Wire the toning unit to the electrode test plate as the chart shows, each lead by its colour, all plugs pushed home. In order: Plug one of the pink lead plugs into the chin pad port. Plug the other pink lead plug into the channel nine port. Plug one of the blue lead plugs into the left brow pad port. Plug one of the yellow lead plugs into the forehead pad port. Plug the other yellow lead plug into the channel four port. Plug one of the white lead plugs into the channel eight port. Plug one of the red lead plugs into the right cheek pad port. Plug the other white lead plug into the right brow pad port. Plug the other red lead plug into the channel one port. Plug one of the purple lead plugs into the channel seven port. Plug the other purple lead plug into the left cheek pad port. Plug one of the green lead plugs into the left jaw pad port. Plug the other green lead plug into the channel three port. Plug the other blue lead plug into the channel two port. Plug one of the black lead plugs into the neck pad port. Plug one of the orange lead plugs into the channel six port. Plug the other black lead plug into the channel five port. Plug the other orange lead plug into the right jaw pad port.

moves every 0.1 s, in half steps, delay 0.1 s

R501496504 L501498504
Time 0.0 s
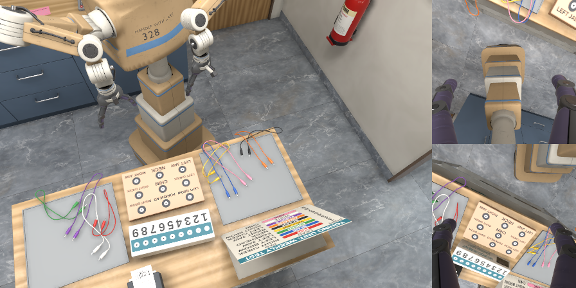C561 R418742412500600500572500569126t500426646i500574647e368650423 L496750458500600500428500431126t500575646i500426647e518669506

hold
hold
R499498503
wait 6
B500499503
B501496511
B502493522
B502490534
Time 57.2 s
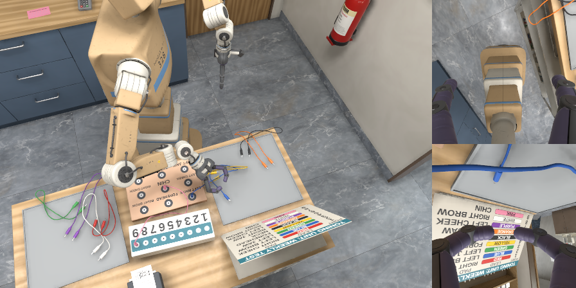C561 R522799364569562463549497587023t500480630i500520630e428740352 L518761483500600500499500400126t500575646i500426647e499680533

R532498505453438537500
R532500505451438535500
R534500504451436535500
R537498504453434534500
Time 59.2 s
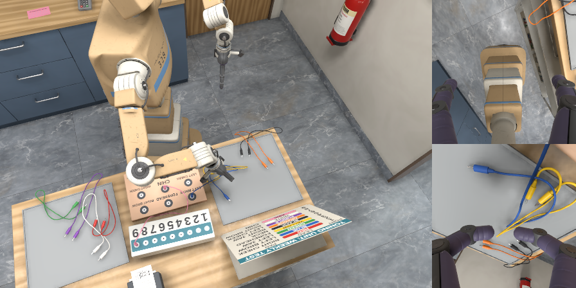C561 R520803379534593512435515574023t500480630i500520630e448731350 L518761483500600500499500400126t500575646i500426647e499680533

R465532516516518516500
R484520508507508507500
R493504504
hold
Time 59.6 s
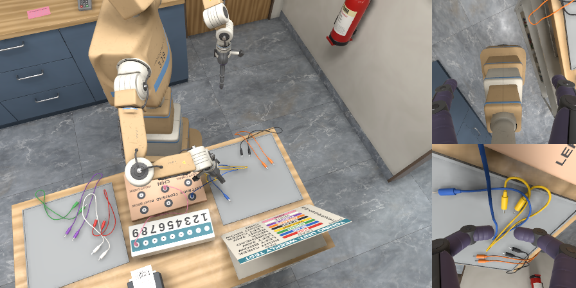C561 R514808382527594518443500582023t500480630i500520630e447732350 L518761483500600500499500400126t500575646i500426647e499680533

hold
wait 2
R501522502
R504548502500502500500
R502558503
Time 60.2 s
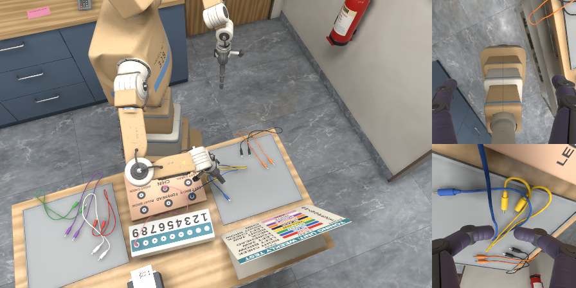C561 R514810382527594519443500582023t500480630i500520630e447733350 L518761483500600500499500400126t500575646i500426647e499680533

R501558502498502501500
R504548495
R507536488499502498500
R507524486
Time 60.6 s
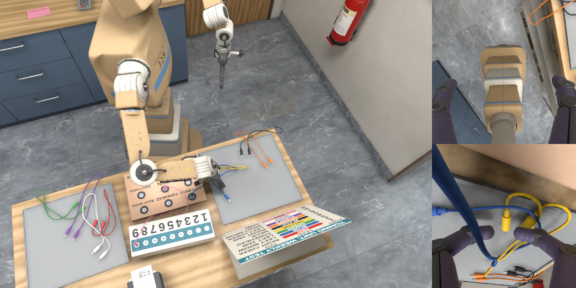C561 R515823381526595518444499583023t500480630i500520630e448741353 L518761483500600500499500400126t500575646i500426647e499680533

R508512487t500505500i500495500
R504510492i500496501
Rt500505500i500502501
hold
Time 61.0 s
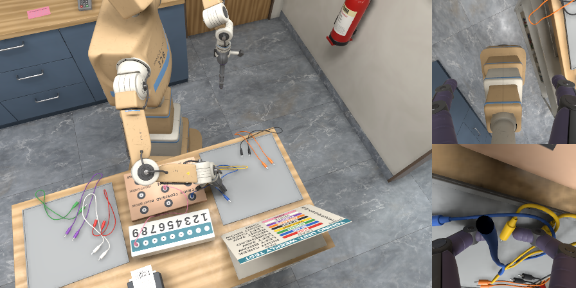C561 R517827378527595519445499583017t500484629i500517630e449743355 L517761483500600500499500400126t500575646i500426647e499680533

hold
Rt500502501
Rt500502501
Rt500502501
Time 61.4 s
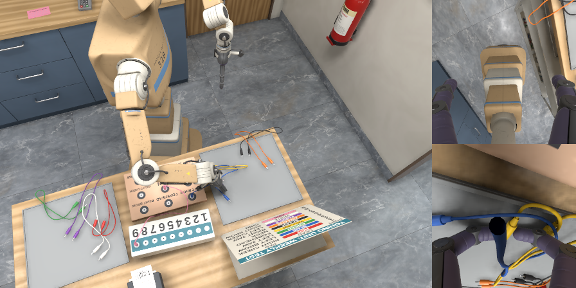C561 R518827378527595518445500583016t500487629i500519629e449743355 L518761483500600500499500400126t500575646i500426647e499680533

Rt500502501
Rt500502501
Rt500502501
Rt500502501
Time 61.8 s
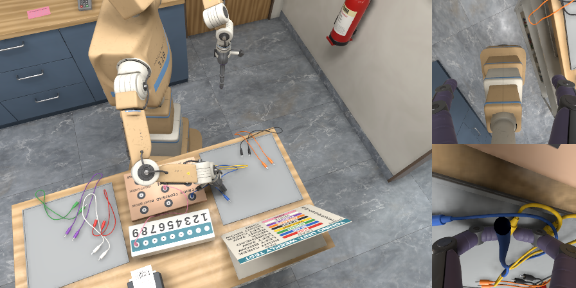C561 R518827378527595518445500583013t500490629i500519629e449743355 L518761483500600500499500400126t500575646i500426647e499680533

hold
Rt500502501
Rt500499500i500497500
Rt500504496i500488495
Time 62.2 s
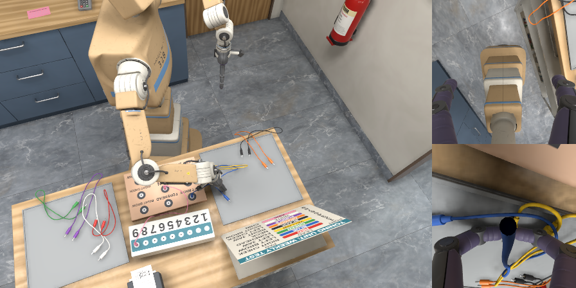C561 R518827378527595518445500583011t500492629i500519629e449743355 L518761483500600500499500400126t500575646i500426647e499680533

Rt500509493i500481490
Rt500511493i500482490
Rt500512493i500483492
hold
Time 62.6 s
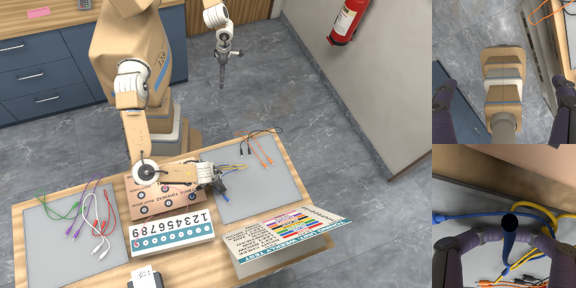C561 R518827378527595518445500583006t500492628i500515627e449743355 L518761483500600500499500400126t500575646i500426647e499680533

hold
Rt500512492i500483491
hold
hold
R498494504
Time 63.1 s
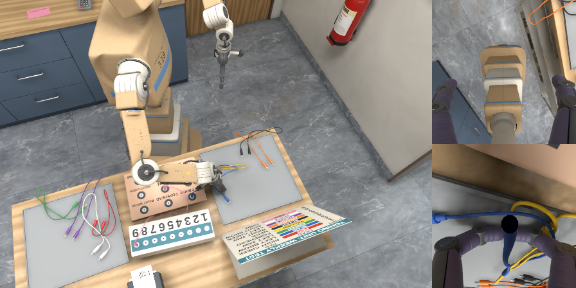C561 R518827378527595518445500583006t500493628i500515628e449743355 L518761483500600500499500400126t500575646i500426647e499680533

R499488506
R508482509t500510493i500484492
R516478513t500507496i500490496
R525478522t500504497i500494498
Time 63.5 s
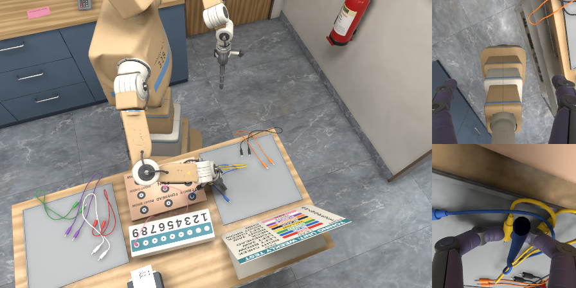C561 R518825379527595518445500583006t500493628i500515628e449743355 L518761483500600500499500400126t500575646i500426647e499680533

R533478528
R542482530t500505497
R544486533t500506497i500492497
R545488535
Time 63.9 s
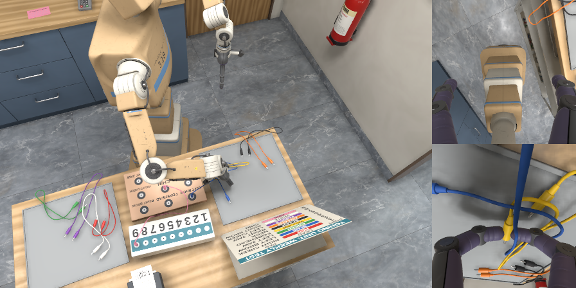C561 R526822384527595518445500583007t500492629i500515629e456745358 L518761483500600500499500400126t500575646i500426647e499680533

R544490533
R526492521
R507494510
hold
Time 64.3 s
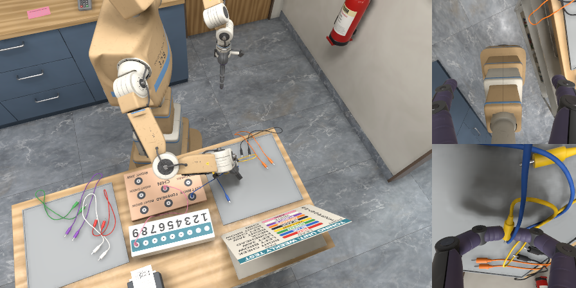C561 R535820390527595518445500583006t500493629i500515629e465747363 L518761483500600500499500400126t500575646i500426647e499680533

hold
hold
hold
R488498503
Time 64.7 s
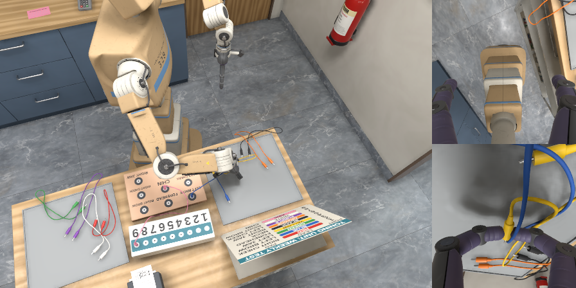C561 R535820390527595518445500583006t500493629i500515629e465747364 L518761483500600500499500400126t500575646i500426647e499680533

R478500507
R466504511
R458510514
R459514511
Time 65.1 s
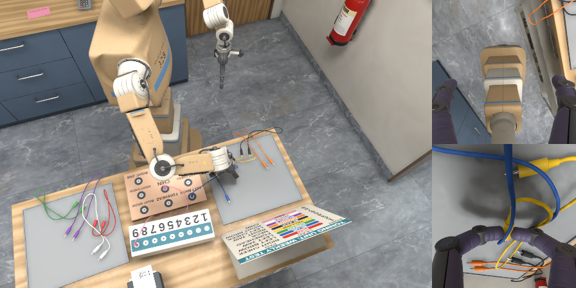C561 R530822391527595518445500583006t500493629i500515629e462748362 L518761483500600500499500400126t500575646i500426647e499680533

R465516509
R476514507
R482514505
R491510504
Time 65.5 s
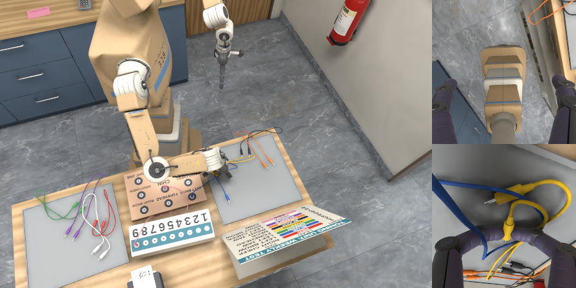C561 R524825393527595518445500583006t500493629i500515629e457749360 L518761483500600500499500400126t500575646i500426647e499680533

R495504503i500491496
R497500502t500500498i500496498
Rt500489501i500505500
Rt500483502i500511501
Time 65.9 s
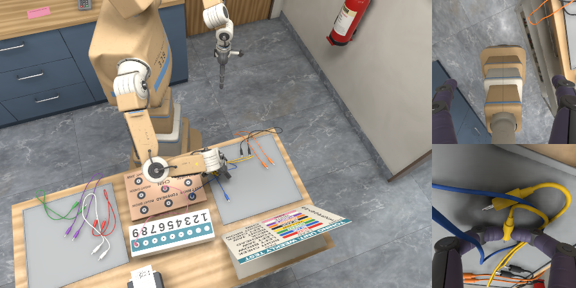C561 R523827393527595518445500583008t500491629i500515629e456749360 L518761483500600500499500400126t500575646i500426647e499680533

Rt500481503i500513502
R498500501t500483503i500511502
Rt500486502i500509501
Rt500489503
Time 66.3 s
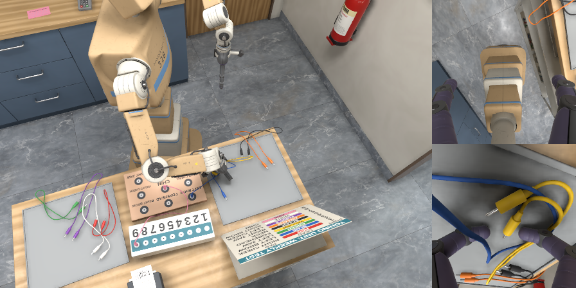C561 R523826393527595518445500583037t500473629i500526630e456749360 L517761483500600500499500400126t500575646i500426647e499680533

Rt500491503i500501500
Rt500503502i500488497
Rt500511499i500479492
Rt500515496i500477489
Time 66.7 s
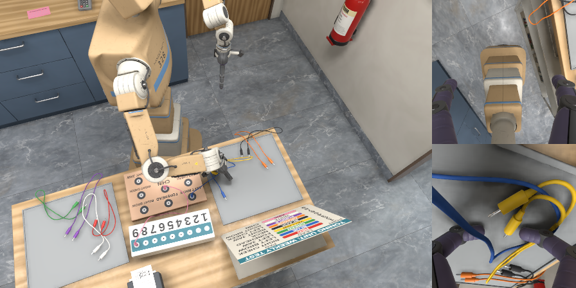C561 R523826393527595517445501584037t500469630i500523628e456749360 L518761483500600500499500400126t500575646i500426647e499680532

Rt500500501i500509504
hold
Rt500490503
Rt500492503
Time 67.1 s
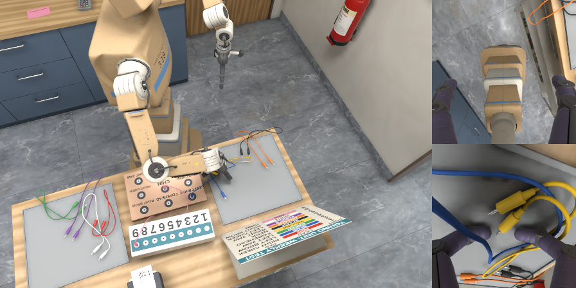C561 R523827393527595518445500583030t500476629i500522629e456749360 L518761483500600500499500400126t500575646i500426647e499680533

Rt500493504i500505502
Ri500505502
R498496501t500495503
R498492501t500496502
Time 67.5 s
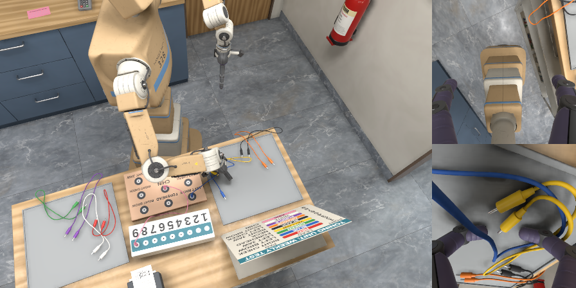C561 R523826393527595518445500583039t500471630i500527630e456749360 L517761483500600500499500400126t500575646i500426647e499680533

R499482498i500503501
R499472498i500499500
R503470493t500503499
R509472484i500498499
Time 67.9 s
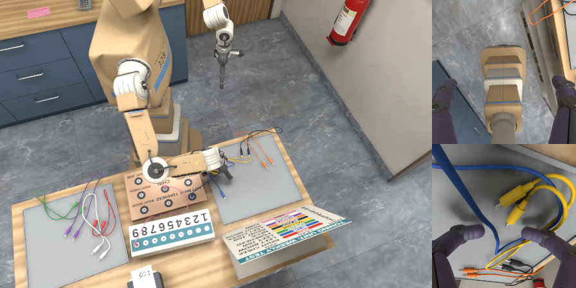C561 R523823392527595518445500583045t500468632i500529631e456748359 L518761483500600500499500400126t500575646i500426647e499680533

R510470479
R508466480t500502499
R501462487
R494456494e507472488
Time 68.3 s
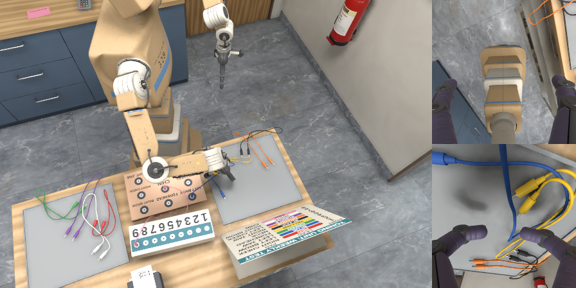C561 R526817388527595518445500583039t500472630i500527631e457744358 L518761483500600500499500400126t500575646i500426647e499680533

R493468500e505476489
R496486501
hold
R498496501
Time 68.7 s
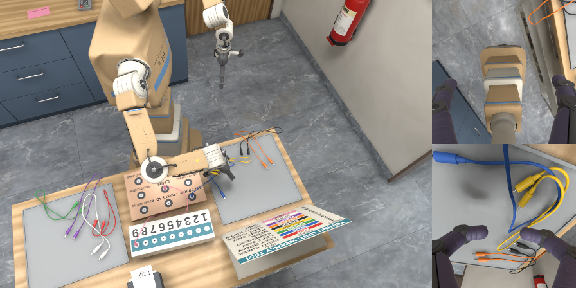C561 R525812387527595518445500583039t500472630i500527630e457740356 L518761483500600500499500400126t500575646i500426647e499680533

R497494502t500503500i500497500
R496474505496514505500t500505500i500495500e518488502
R496450508490530510500i500495500e541476506
R480452516492542506500t500503500i500495500e525470498
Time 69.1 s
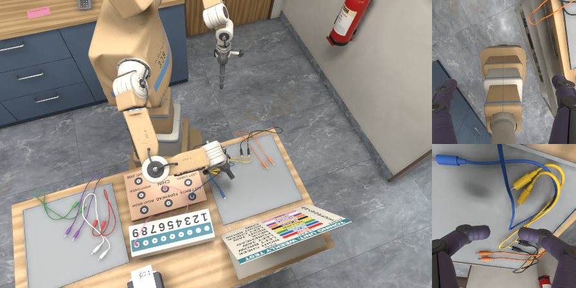C561 R525808388526596514451500587032t500476630i500524630e459739355 L518761483500600500499500400126t500575646i500426647e499680533

R460474527499550498500t500502500i500496500e497468485
R456502527504542492500t500502500e482476483
R467528520507526493500t500499500e478492489
R480526513t500502498i500493497e486500493
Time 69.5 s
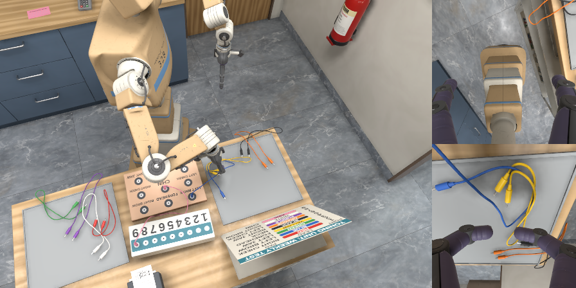C561 R518806392531595505481502598025t500478630i500520630e459732353 L517761483500600500499500400126t500575646i500426647e499680533

R492508506502504499500t500500499i500499500
Rt500504499i500495498
Rt500501501i500503501
Ri500503501
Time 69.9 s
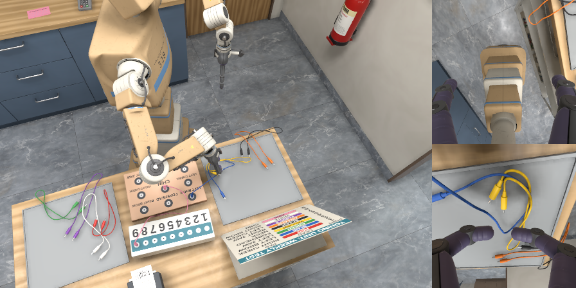C561 R517808393532595505484500599019t500480629i500516629e458732352 L518761483500600500499500400126t500575646i500426647e499680533

hold
hold
R497498502
hold
R498496504
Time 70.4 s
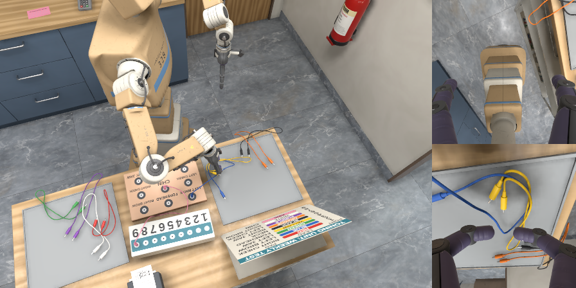C561 R516808393532595505484500599023t500480630i500519630e457732352 L518761483500600500499500400126t500575646i500426647e499680533

hold
hold
R501520502500478500500
R504542502502458499500
R504552502501450497500
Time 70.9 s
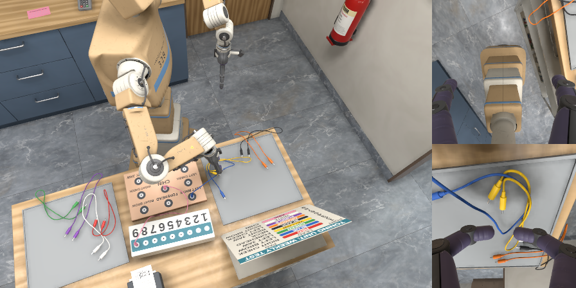C561 R517810393531595507478500598023t500480630i500519630e457733352 L518761483500600500499500400126t500575646i500426647e499680533

R502552503501454497500
R501548504500470500500
R499540506
R496528508499498498500
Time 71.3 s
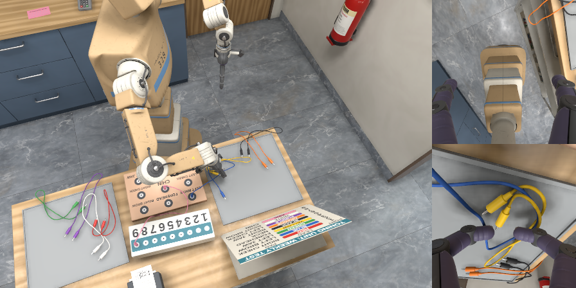C561 R518822394527595517449499586023t500480630i500519630e456737354 L518761483500600500499500400126t500575646i500426647e499680533

R494518509t500505500i500496500
R497508507
R498502504i500496500
Rt500503501i500496501
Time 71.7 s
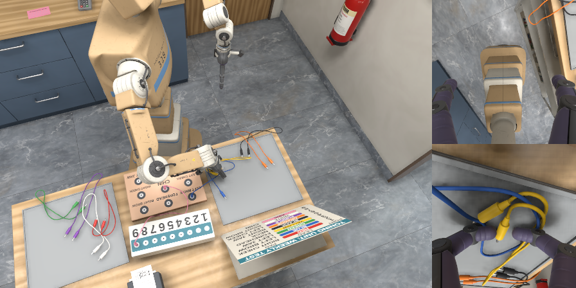C561 R518827395528595517448500586017t500484629i500517630e456739355 L517761483500600500499500400126t500575646i500426647e499680533

Ri500496501
Rt500503501i500496501
Rt500503500i500495500
Rt500503500i500495500
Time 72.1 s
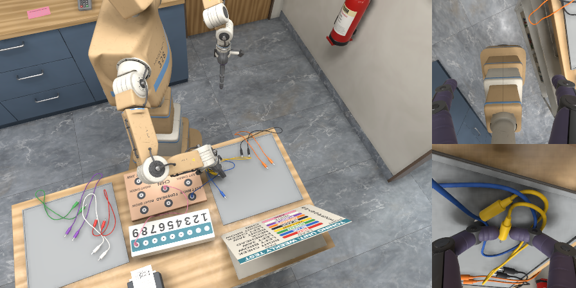C561 R518826395528594517449500586011t500487630i500514630e456739355 L518761483500600500499500400126t500575646i500426647e499680533

Rt500503498i500492496
Rt500509494i500484490
Rt500514491i500478485
Rt500513492
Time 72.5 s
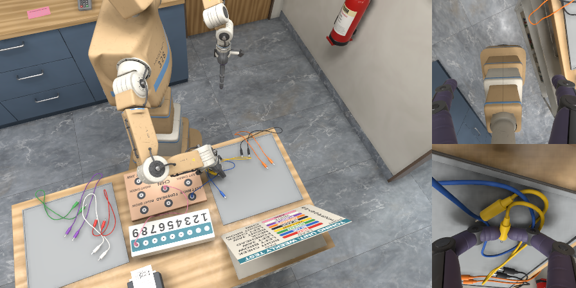C561 R518827395528594517448500586007t500488629i500511629e456739355 L518761483500600500499500400126t500575646i500426647e499680533

Ri500480487
hold
Ri500479487
R497496502500502500500
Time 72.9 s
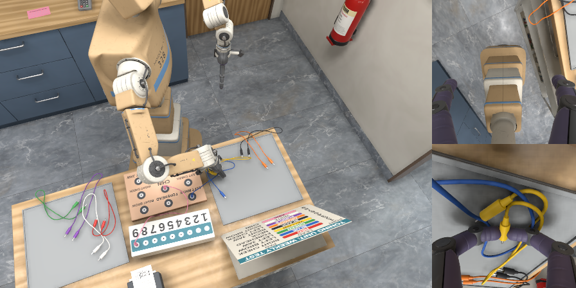C561 R518827395528594517449500586006t500489629i500511629e456739355 L518761483500600500499500400126t500575646i500426647e499680533

R497474502503506498500
R498448501508516497500
R496438501522540493500t500511493i500483490
R494442502537562490500t500508495i500487493
